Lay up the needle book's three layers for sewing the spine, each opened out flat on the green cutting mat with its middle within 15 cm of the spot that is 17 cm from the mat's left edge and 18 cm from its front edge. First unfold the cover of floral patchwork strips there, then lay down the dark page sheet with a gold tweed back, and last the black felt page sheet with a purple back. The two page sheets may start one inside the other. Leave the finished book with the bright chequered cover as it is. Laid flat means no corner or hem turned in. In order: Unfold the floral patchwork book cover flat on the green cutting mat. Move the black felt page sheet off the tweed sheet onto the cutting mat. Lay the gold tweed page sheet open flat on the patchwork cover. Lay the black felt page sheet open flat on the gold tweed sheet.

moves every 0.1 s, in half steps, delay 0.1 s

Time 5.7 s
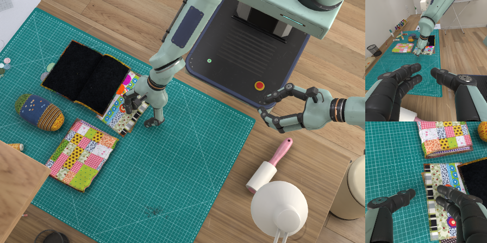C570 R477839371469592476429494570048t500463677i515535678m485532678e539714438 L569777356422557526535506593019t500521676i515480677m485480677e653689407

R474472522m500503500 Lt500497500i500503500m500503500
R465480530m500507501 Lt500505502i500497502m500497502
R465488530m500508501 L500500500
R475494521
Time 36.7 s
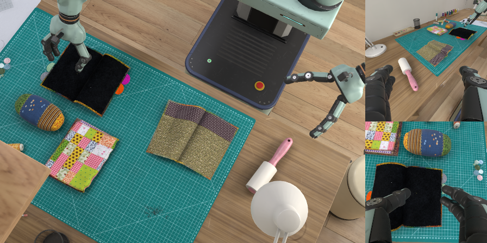C570 R415827414478592468412495548074t500451677i515547678m485547678e480702480 L601798365423556470464500593152t500592676i515410678m485410678e669681425

R499538498
R498532501
R500532500
R500532500
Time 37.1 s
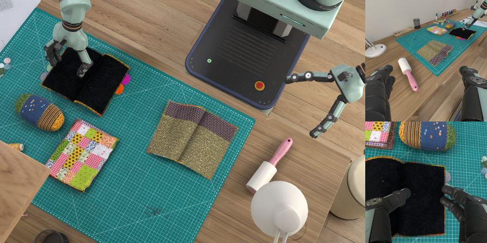C570 R415836414477592468412494548074t500451677i515547678m485547678e478707476 L601798365423556470464500593152t500592676i515410678m485410678e669681425

R498530501
R483516511
R470508523m500501500
R457508533500500500500t500501500m500503500
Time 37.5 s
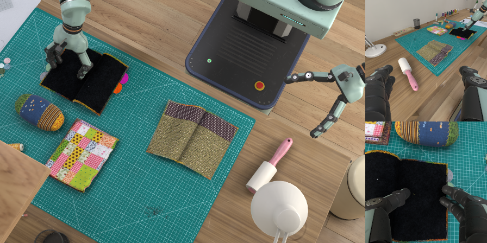C570 R413840415476592468412494547074t500450677i515547678m485544678e475710476 L601798365423556470464500593152t500592676i515410678m485410678e669681425

R453508537
R451508538t500503500m500506501
R450508540t500504500m500506501
R450506540m500507501
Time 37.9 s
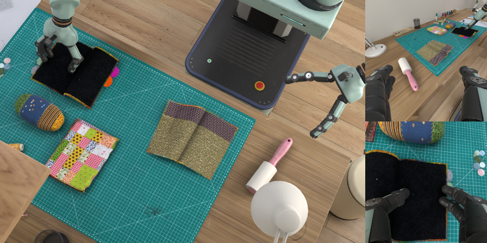C570 R404840421476592468412494547075t500449677i515547678m485544677e470712481 L601798365423556470464500593152t500592676i515410678m485410678e669681425

R451506538t500505500m500507501
R457508533m500508501e473516530
R466508528
R478508521m500507501
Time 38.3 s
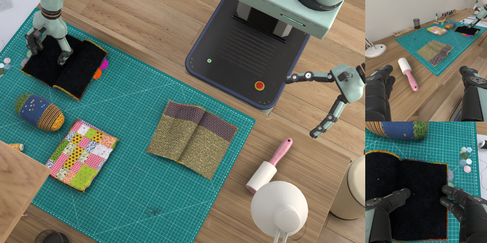C570 R396840428476592468412494547074t500451677i515547678m485547678e466715487 L601798365423556470464500593152t500592676i515410678m485410678e669681425

hold
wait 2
Rm500506501
hold
Rt500502499
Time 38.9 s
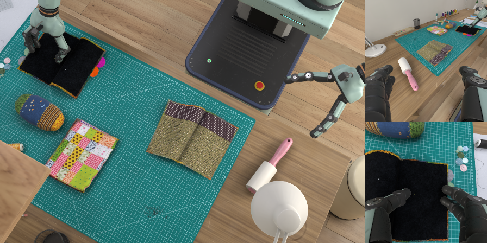C570 R394840429476592468412494547073t500452677i515547678m485548678e464716488 L601798365423556470464500593152t500592676i515410678m485410678e669681425

Rm500506501
R497506505
Rt500504500i500496500m500498500
Ri500495500m500495500
Rt500505501i500495500
R498506504500500500500t500505501i500495500m500495500
R500506503t500505500i500495500m500495500
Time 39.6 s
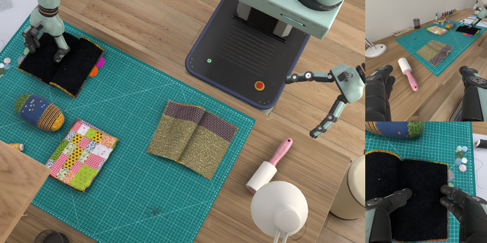C570 R394840430476592468412493547068t500454676i515543678m485546678e464715488 L601798365423556470464500593152t500592676i515410678m485410678e669681425

R500506503501500502500t500505500i500495500
Rt500500499i500495500m500492500
Ri500495500m500489500
Rt500499500i500495500m500488500
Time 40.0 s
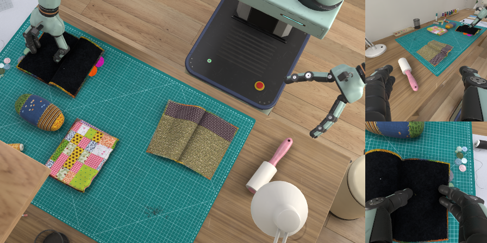C570 R394839430475591468412492547062t500456677i515538678m485543678e464715488 L601798365423556470464500593152t500592676i515410678m485410678e669681425

R501506502503500500500i500495500m500494500
Ri500495500m500501500
Rt500501500i500495500
R501506502501500502500i500495500
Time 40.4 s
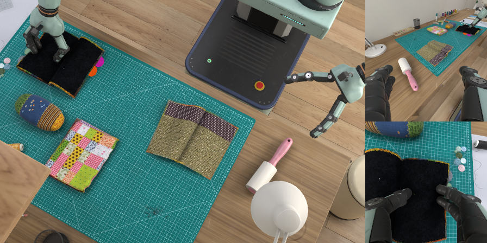C570 R393839430475592469412492547059t500454677i515532678m485538679e465715488 L601798365423556470464500593152t500592676i515410678m485410678e669681425

R501504502t500499500i500495500
Rt500512498i500493498m500490498
R501504502t500523495i500485495m500481496
R501502502501500502500t500533491i500479492m500474493
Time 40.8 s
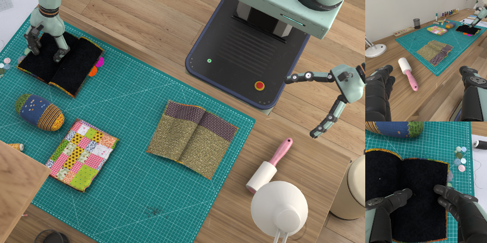C570 R394839430474592469412491547055t500455676i515526678m485539678e465715487 L601798365423556470464500593152t500592676i515410678m485410678e669681425

Rt500528492i500480493m500477494
R502498499503500503500t500520494i500483495m500481495
Rt500512497i500487498m500486498
R500500500501500504500t500510497i500488498m500489498
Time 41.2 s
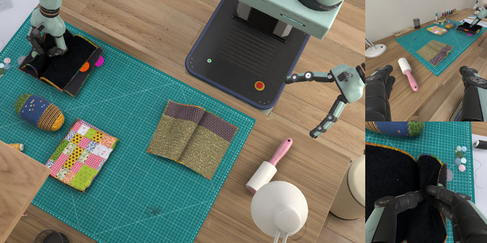C570 R394840430473592470412490547000t500487669i515506671m485513672e466715486 L601798365423556470464500593152t500592676i515410678m485410678e669681425

Rt500512496i500486496m500491498
R500498500500500500500t500513495i500486495m500491497
Rt500512496i500487495m500493498
Rt500515494i500484494m500491497
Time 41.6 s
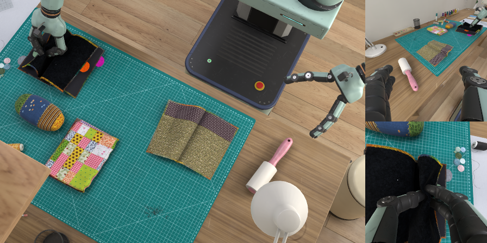C570 R394839430472591470412488547000t500488671i515505674m485507672e466714486 L601798365423556470464500593152t500592676i515410678m485410678e669681425

hold
Rt500516493i500482493m500489496
Rt500517492i500481492
R500500500m500488495
Rt500519491i500481491
Rm500488495
hold
Rt500520490i500480490m500487494
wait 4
R500498500
hold
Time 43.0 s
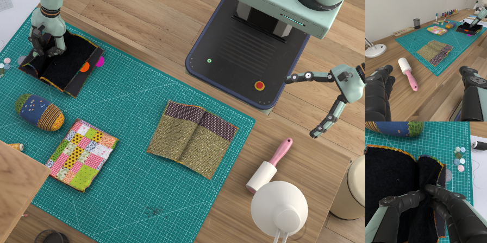C570 R394839430472591470412488547000t500488673i515504676m485505674e466714486 L601798365423556470464500593152t500592676i515410678m485410678e669681425

hold
R500492500
R500476500
R500462500
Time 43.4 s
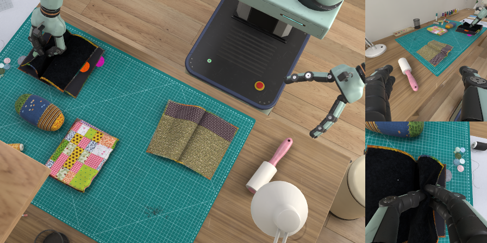C570 R394838430472591470412488547000t500488673i515504676m485505674e467714486 L601798365423556470464500593152t500592676i515410678m485410678e669681425

R498456501
R500446500499500496500i500479490
R500428500496500493500
R498414501494500490500
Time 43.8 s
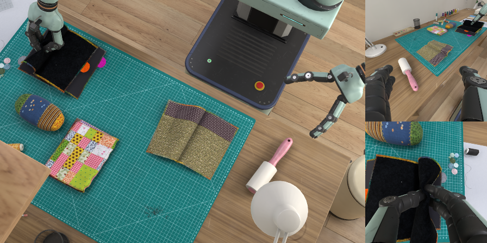C570 R394829430473591470412489547000t500488673i515504676m485505674e470708488 L601798365423556470464500593152t500592676i515410678m485410678e669681425

R498408501495500488500t500521490
R498420501497500490500
R499438498496500493500m500487494
R500464500t500521489i500479489
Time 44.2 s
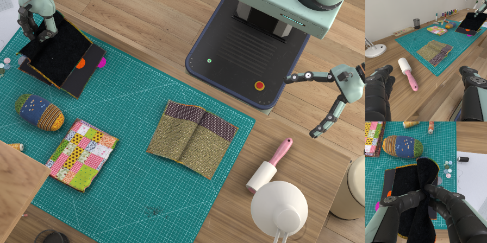C570 R394811430479592467412497547000t500488673i515504677m485505675e473702494 L601798365423556470464500593152t500592676i515410678m485410678e669681425

R498484501i500478489m500486493
hold
R499500498499500498500
hold
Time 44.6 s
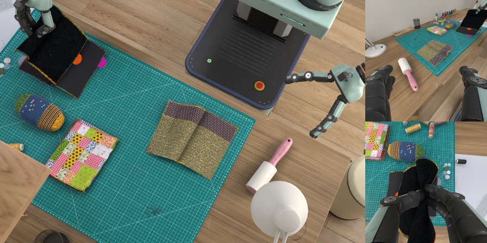C570 R394807430481592466412499547000t500488674i515504677m485505675e474700495 L601798365423556470464500593152t500592676i515410678m485410678e669681425

Rt500522489
hold
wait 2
R518488490
R537474479m500485493
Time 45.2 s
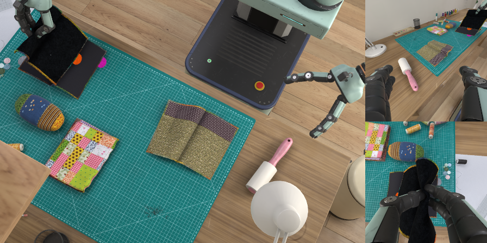C570 R394807430481592465412500547000t500488674i515504677m485505675e473701495 L601798365423556470464500593152t500592676i515410678m485410678e669681425

R560458468
R573454460
R585464452
R591478450i500477488
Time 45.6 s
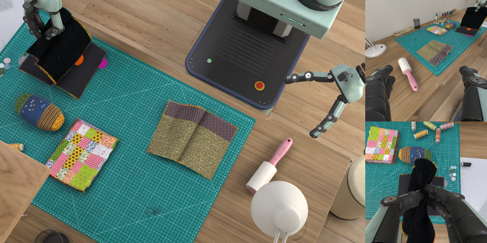C570 R405799424481592465412500548000t500488674i515504677m485505675e481694495 L601798365423556470464500593152t500592676i515410678m485410678e669681425

R593490448502502499500
R594500447
R594506447
R594508450
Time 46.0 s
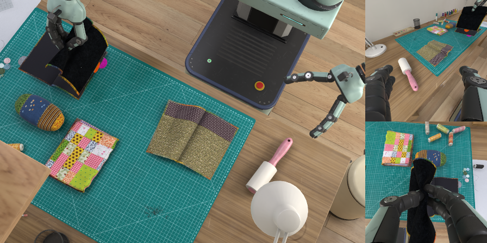C570 R424797413481592465412500548000t500488674i515504677m485505675e491687491 L601798365423556470464500593152t500592676i515410678m485410678e669681425

R594508450
R595508449
R595508449
R593508448
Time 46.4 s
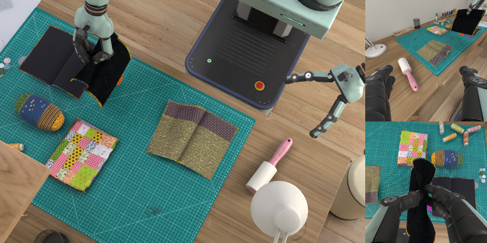C570 R444798402481592466412500548000t500488674i515504677m485505675e501684485 L601798365423556470464500593152t500592676i515410678m485410678e669681425

R594508447
R595510449
R594510450
R589514451
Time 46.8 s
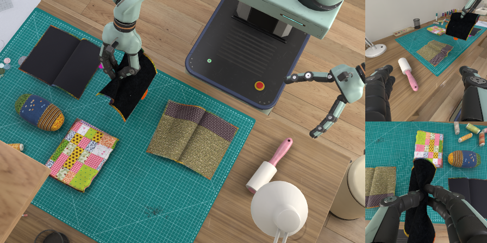C570 R463800391481592466412500548000t500488674i515504677m485505675e512683477 L601798365423556470464500593152t500592676i515410678m485410678e669681425

R572530461
R546550474
R513562494
R488562507
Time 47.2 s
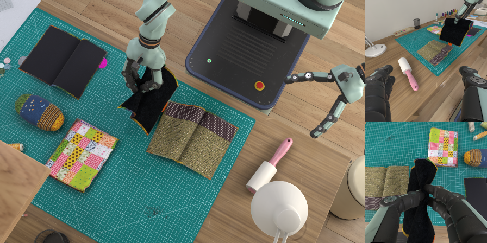C570 R478807382481592466412500548000t500488674i515504677m485505675e521686468 L601798365423556470464500593152t500592676i515410678m485410678e669681425

R472556516
R467552520
R464548520
R464546520
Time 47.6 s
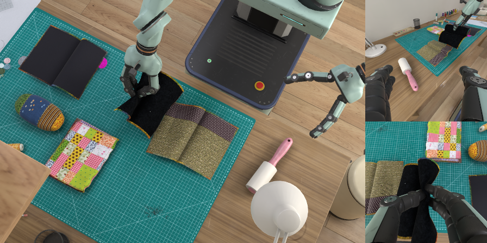C570 R474819385481592466412500548000t500488674i515504677m485505675e516691463 L601798365423556470464500593152t500592676i515410678m485410678e669681425

R463546521
R464546520
R467538517
R475530513i500478489m500486493
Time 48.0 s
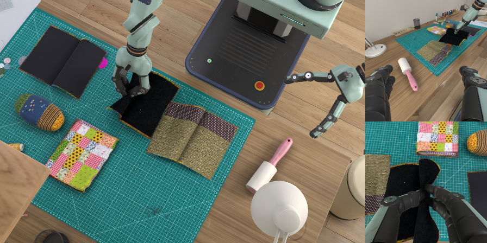C570 R466829389481592466412500548000t500488674i515504677m485505675e508696462 L601798365423556470464500593152t500592676i515410678m485410678e669681425

R482518510t500507496i500495496m500501499
R490506506t500478503i500525502m500528504
R493500504t500460503i500543501m500548503
R492498506t500458503i500551500m500545502
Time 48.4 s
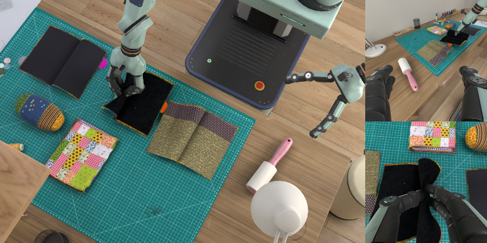C570 R462833391481592466412500548000t500486674i515507677m485510676e503699462 L601798365423556470464500593152t500592676i515410678m485410678e669681425

R488500507t500471500i500534499m500530499
R485498507t500488499
R484484509
R484470509t500499500i500501500m500501500
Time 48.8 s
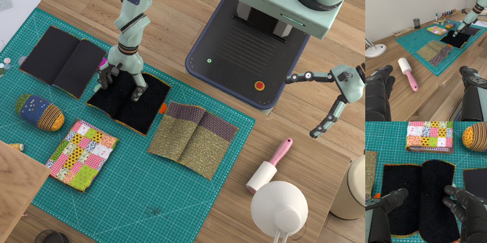C570 R460833393481592466412500548088t500444677i515554678m485554678e501699463 L601798365423556470464500593152t500592676i515410678m485410678e669681425

R481462511
R479464512e490482532
R473466515
R466472518
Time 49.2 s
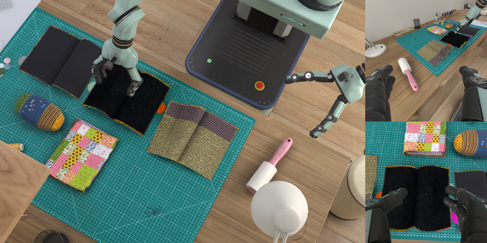C570 R456826395481592466412500548090t500443676i515555678m485555678e500695468 L601798365423556470464500593152t500592676i515410678m485410678e669681425

R451476528
R433482538
R416486547
R412488550
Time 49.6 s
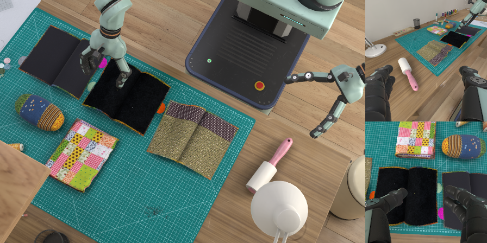C570 R446821400481592466412500548090t500443676i515555678m485555678e494693476 L601798365423556470464500593152t500592676i515410678m485410678e669681425

R412490550
R419490547
R437492537
R458494525
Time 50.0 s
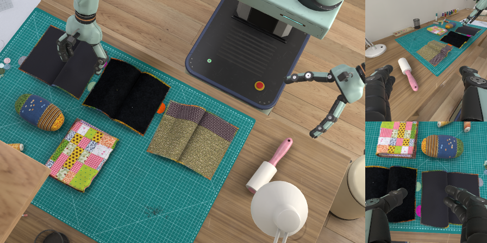C570 R428819411481592466412500548090t500443676i515555678m485555678e484695486 L601798365423556470464500593152t500592676i515410678m485410678e669681425

R481496511
hold
hold
R494520502501498504500t500502500i500498500m500498500
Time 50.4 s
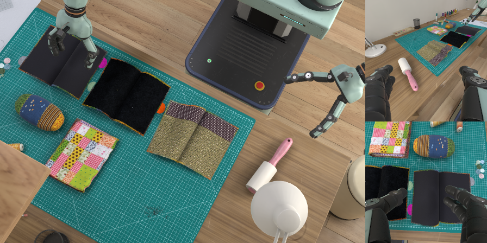C570 R423818414481592466412500548090t500443677i515555678m485555678e481696488 L601798365423556470464500593152t500592676i515410678m485410678e669681425

R488542505502496506500t500505500i500495500m500495500
R485558507502496506500t500505500m500495500
R485558507502498506500t500501500i500499500m500499500
R491550505t500507500i500495500m500495500
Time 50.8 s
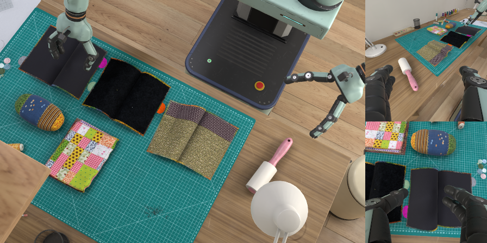C570 R421825415479592467411497546083t500446677i515552678m485552678e479700486 L601798365423556470464500593152t500592676i515410678m485410678e669681425

R494540502503500503500t500501500i500499500m500498500
R497534503501500502500t500504500i500496500m500496500
R498532501t500499500i500500501m500501500
R501532502i500500501
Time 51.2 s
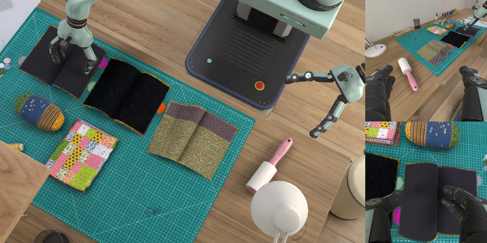C570 R419834416478592468411494546077t500450677i515549678m485549678e476705482 L601798365423556470464500593152t500592676i515410678m485410678e669681425

R502528499t500502500i500498500m500498500
R502518499t500505500i500495499m500495500
hold
Rt500505500i500495500m500495500
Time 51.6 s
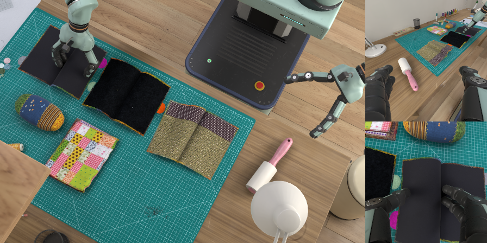C570 R419840416477592468411494546074t500451677i515547678m485548678e474708480 L601798365423556470464500593152t500592676i515410678m485410678e669681425

R500502500501500502500t500505500i500495500m500495500
Rt500505500i500495500
Rt500505500i500495500m500494500
R498502501t500505500i500495500m500495500
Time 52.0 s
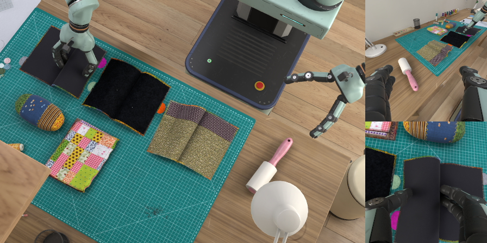C570 R419840416477592468411493546065t500456677i515542678m485544678e475708480 L601798365423556470464500593152t500592676i515410678m485410678e669681425

R498502501500500503500t500505500i500495500m500494500
Rt500505500i500495500
R500502500501500502500t500505500i500495500m500494500
Rt500505500i500495500m500495500
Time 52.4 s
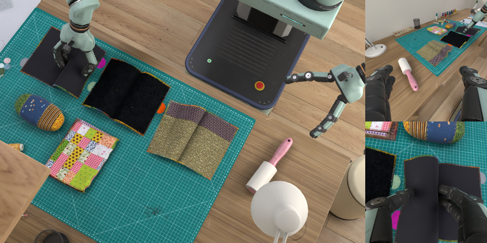C570 R419840416476592468411493546056t500460677i515537678m485540678e475708479 L601798365423556470464500593152t500592676i515410678m485410678e669681425

Rt500505500i500495500m500494500
R498500501501500502500t500506500i500495500m500495500
Rt500507500i500495500m500494500
Ri500495500m500495500
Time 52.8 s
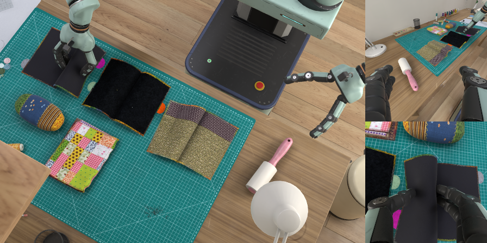C570 R419840416476592468411492546046t500464677i515531678m485535678e475708479 L601798365423556470464500593152t500592676i515410678m485410678e669681425

Rt500506500i500495500m500494500
R500500500501500502500t500506500i500495500m500495500
Rt500506500i500495500m500493500
R502498499501500502500t500506500i500495500
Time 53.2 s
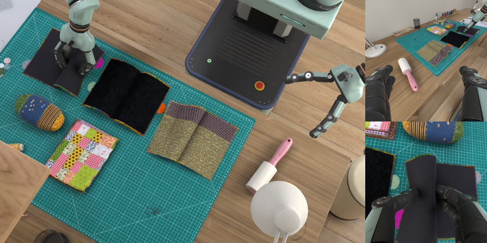C570 R419840416475592469411491546034t500471677i515526678m485530678e476708478 L601798365423556470464500593152t500592676i515410678m485410678e669681425

R503498500500500503500t500506500i500495500m500493500
R502500499500500503500t500506500i500494500m500494500
R500500500501500502500t500506500i500494500m500494500
Rm500494500
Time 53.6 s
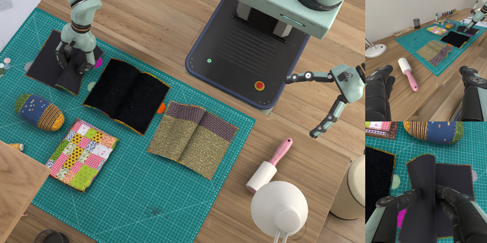C570 R419839416474591469412490546022t500478677i515521678m485523679e477707477 L601798365423556470464500593152t500592676i515410678m485410678e669681425

Rt500511496i500492497m500491497
Rt500519491i500485494m500485494
Rt500520491i500484494m500485494
Rt500513494i500489496m500490496
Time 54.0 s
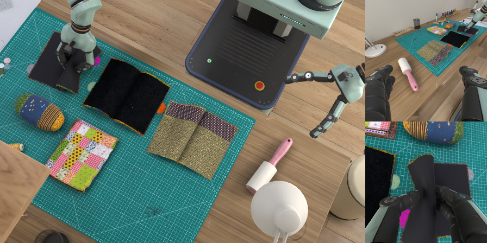C570 R419839416474592470412490545001t500489674i515513676m485513676e477707477 L601798365423556470464500593152t500592676i515410678m485410678e669681425

Rt500518491i500485494m500486494
Rt500520489i500483492m500484493
hold
Rt500520489i500483492
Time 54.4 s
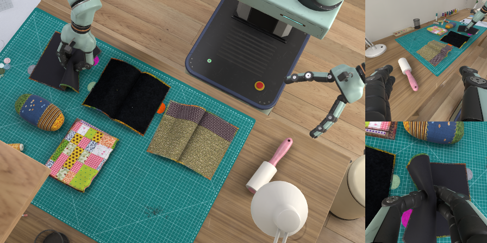C570 R419839416474592470412490545000t500492673i515510676m485510675e477707477 L601798365423556470464500593152t500592676i515410678m485410678e669681425

hold
Rm500484493
R500498500i500482492
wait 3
R500490500
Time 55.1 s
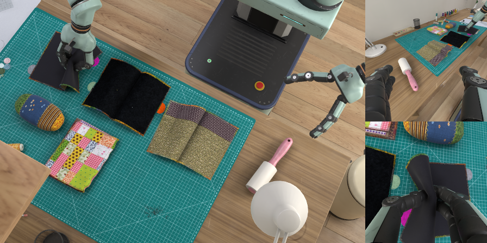C570 R419839416474592470412490545000t500492673i515510676m485510675e477707477 L601798365423556470464500593152t500592676i515410678m485410678e669681425

R500474500
R500462500
R500456500
R503446497497500497500
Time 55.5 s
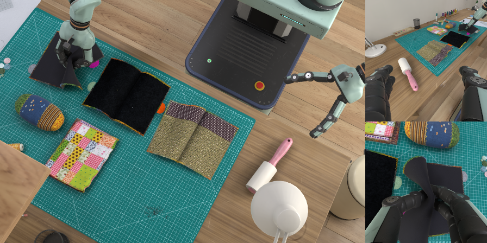C570 R419834416474592470412489545000t500492673i515510676m485510675e479704478 L601798365423556470464500593152t500592676i515410678m485410678e669681425

R506428498496500493500e506466545
R506414498495500491500
R506408498497500490500
R506420495497500490500
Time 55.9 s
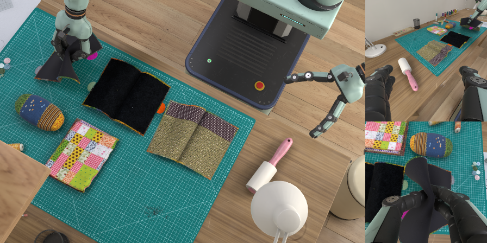C570 R420818415478592467411495546000t500492673i515510676m485509675e481697486 L601798365423556470464500593152t500592676i515410678m485410678e669681425

R505440496496500493500t500520489
R502464499
R500484500
hold
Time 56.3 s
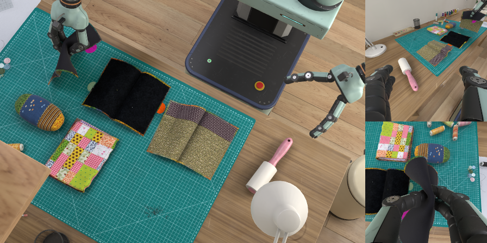C570 R421807415481592465411499546000t500492673i515510676m485509675e484692492 L601798365423556470464500593152t500592676i515410678m485410678e669681425

hold
hold
hold
hold
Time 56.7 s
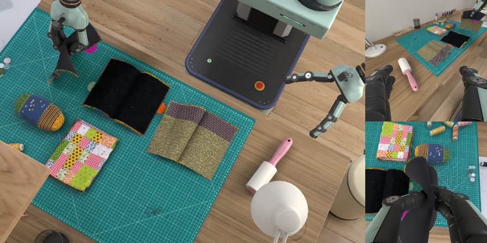C570 R421807415481592465411499546000t500492673i515510676m485509675e484692492 L601798365423556470464500593152t500592676i515410678m485410678e669681425

hold
hold
hold
hold
